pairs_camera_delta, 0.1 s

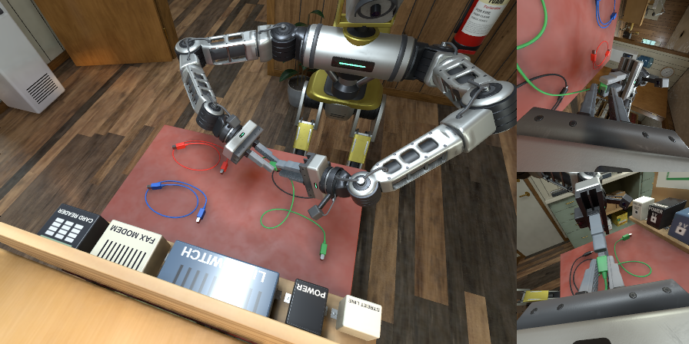R 36 -21 727, 79 61 -4, -56 69 -45, 17. L 63 -9 709, -77 -22 60, -32 -69 -65, 21. Base. Camera 702, -4 -57 -82

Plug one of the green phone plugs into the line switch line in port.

R: position x=+0 y=+0 z=+0 rotation rx=-0.1 ry=+0.0 rz=+0.0 grip=-17 | L: position x=+0 y=+0 z=+0 grip=+2 | base forward=+0 left=+0 turn_left=+0.0
